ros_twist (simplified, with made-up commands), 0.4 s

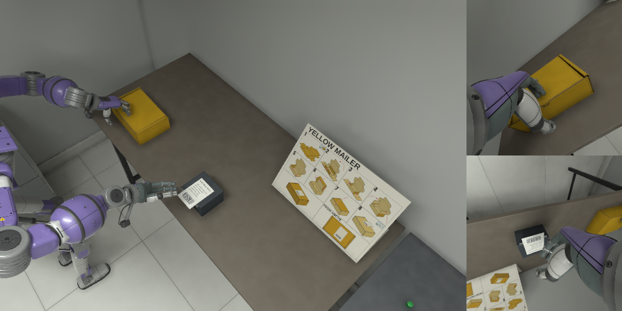R 452 -487 977, 87 -47 -16, 19 60 -77, 26, tips 14 26 124, 21 67 126, 4 67 125, -13 68 121. L 503 18 885, 8 0 -100, -100 3 -8, 65, tips 15 -9 124, 21 -88 125, 4 -90 124, -13 -86 121. Base. Camera 214 -1077 2026, 38 45 -81, 76 -65 0

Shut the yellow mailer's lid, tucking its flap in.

right_twist: {linear: {x: -0.041, y: -0.004, z: -0.020}, angular: {x: -0.55, y: 0.11, z: 0.45}}
right_gripper: {position: 0.026}
right_thumb: {thumb_x: 0.000, thumb_y: 0.000, thumb_z: 0.000}
right_index: {index_x: 0.000, index_y: 0.000, index_z: 0.000}
right_middle: {middle_x: 0.000, middle_y: 0.000, middle_z: 0.000}
right_ring: {ring_x: 0.000, ring_y: 0.000, ring_z: 0.000}
left_twist: {linear: {x: -0.002, y: 0.000, z: -0.020}, angular: {x: -0.01, y: 0.01, z: -0.01}}
left_gripper: {position: 0.062}
left_thumb: {thumb_x: 0.000, thumb_y: 0.000, thumb_z: 0.000}
left_index: {index_x: 0.000, index_y: 0.000, index_z: 0.000}
left_middle: {middle_x: -0.001, middle_y: 0.007, middle_z: 0.002}
left_ring: {ring_x: 0.000, ring_y: 0.000, ring_z: 0.000}
cmd_vel: {linear: {x: 0.000, y: 0.000}, angular: {z: 0.000}}
